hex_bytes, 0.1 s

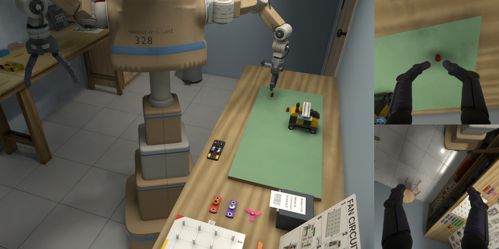R -432 457 910, 0 100 0, 99 0 16, 126, tips 0 -74 146, 0 74 147. L 473 812 1544, -1 100 0, 47 0 88, 25, tips 0 21 146, 0 -21 147. Base. Camera 892, 0 57 82, 100 0 0

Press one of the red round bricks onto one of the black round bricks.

8008008008008008000008008008008008008008017FA80E800800800CCF800800800800800800800800800
